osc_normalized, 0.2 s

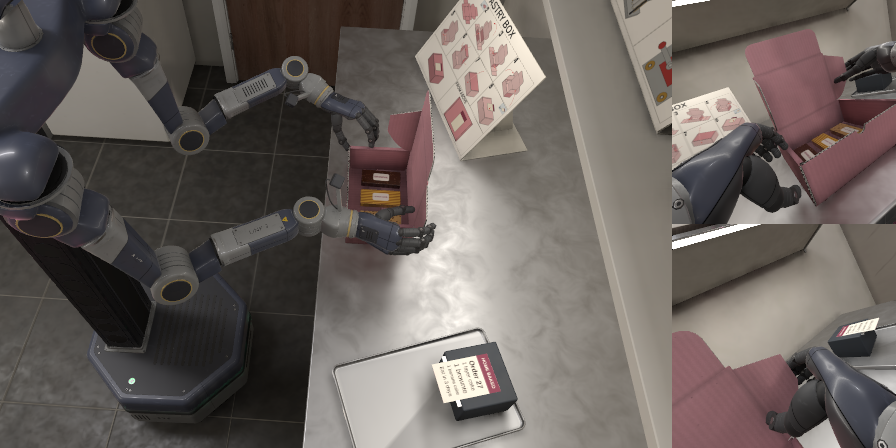R 717 -43 150, 84 49 -25, 54 -82 21, 54, tips 15 12 125, 21 81 126, 4 81 126, -12 82 122, -28 84 110. L 588 236 72, 36 -43 -83, -86 18 -47, 52, tips 15 -15 124, 23 -84 125, 4 -80 125, -12 -80 121, -28 -82 109. Base. Camera 540 -718 1130, 0 56 -83, 100 3 2

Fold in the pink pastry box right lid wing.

[0.004, -0.002, -0.002, 0.000, 0.000, 0.000, -0.12, 0.000, 0.000, 0.000, 0.000, 0.000, 0.000, 0.000, 0.000, 0.000, 0.000, 0.000, 0.000, 0.000, 0.000, 0.000, 0.000, 0.000, 0.000, 0.000, 0.000, 0.000, 0.23, 0.000, 0.000, 0.000, -0.010, 0.024, -0.001, 0.000, 0.000, 0.000, 0.000, 0.000, 0.000, 0.000, 0.000, 0.000, 0.000, 0.000, 0.000]
